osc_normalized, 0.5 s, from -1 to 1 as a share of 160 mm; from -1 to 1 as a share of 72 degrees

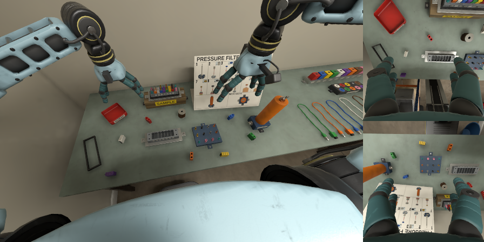R 372 -251 329, 0 0 -100, 0 100 0, 112, tips 19 -66 131, 19 66 131, -19 66 131, -19 -66 131. L 489 139 278, 0 0 -100, 0 -100 0, 112, tips 19 66 131, 19 -66 131, -19 -66 131, -19 66 131. Base. Head -11 58. Camera 121 -14 617, 52 -10 -85, -19 -98 0

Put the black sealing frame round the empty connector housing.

[0.000, -0.003, -0.001, 0.000, 0.000, 0.000, -1.00, 0.000, 0.000, 0.000, 0.000, 0.000, 0.000, 0.000, 0.000, 0.000, 0.000, 0.000, 0.000, -0.073, 0.242, 0.004, 0.001, 0.002, 0.028, -0.64, 0.000, -0.080, 0.001, 0.000, 0.078, 0.001, 0.000, 0.078, 0.001, 0.000, -0.078, 0.001, 0.000, 0.000, 0.000, 0.000, 0.000]
